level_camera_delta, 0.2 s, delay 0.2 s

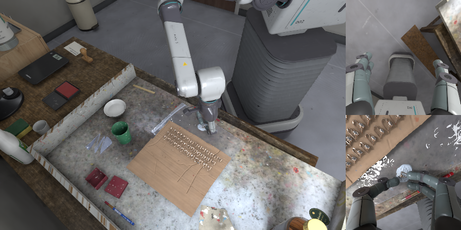R 75 673 436, 0 100 1, -31 -1 95, 13, tips 0 -16 129, 12 15 131, -12 14 131. L 613 401 418, 0 100 0, -99 0 -14, 126, tips 0 75 145, 12 -74 147, -12 -74 147. Camera 1428, -6 80 59, 100 7 0

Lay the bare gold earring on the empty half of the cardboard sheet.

R500500500500500500490t500505500i500495500m500495500 L500500500
